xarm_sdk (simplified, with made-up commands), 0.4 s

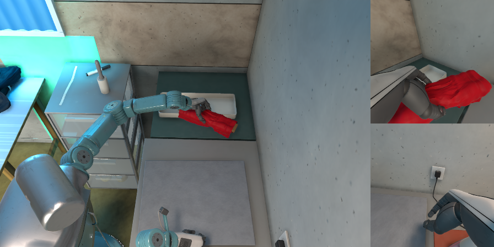R 586 22 142, 18 50 -85, 95 -32 2, 3, tips 16 34 125, 16 60 125, 6 43 75. L 616 594 111, 49 -21 -84, -39 -92 0, 34, tips 15 -12 124, 16 -78 126, 7 -45 63. Camera 567 -306 1194, -4 62 -79, 100 6 0
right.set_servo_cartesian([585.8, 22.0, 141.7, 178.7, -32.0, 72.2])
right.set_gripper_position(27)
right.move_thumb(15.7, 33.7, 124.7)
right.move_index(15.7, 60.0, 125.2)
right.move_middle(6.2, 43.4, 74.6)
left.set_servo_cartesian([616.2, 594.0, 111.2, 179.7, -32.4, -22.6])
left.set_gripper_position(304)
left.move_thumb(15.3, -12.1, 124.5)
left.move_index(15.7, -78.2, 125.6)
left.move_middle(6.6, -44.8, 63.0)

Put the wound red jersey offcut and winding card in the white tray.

right.set_servo_cartesian([585.8, 22.0, 141.6, 178.7, -32.0, 72.2])
right.set_gripper_position(29)
right.move_thumb(15.7, 33.2, 124.7)
right.move_index(15.3, 60.7, 125.5)
right.move_middle(6.1, 43.3, 74.5)
left.set_servo_cartesian([586.8, 691.7, 103.9, 179.9, -32.0, -7.2])
left.set_gripper_position(166)
left.move_thumb(16.5, -28.9, 122.5)
left.move_index(17.2, -61.1, 122.8)
left.move_middle(6.6, -44.6, 63.1)
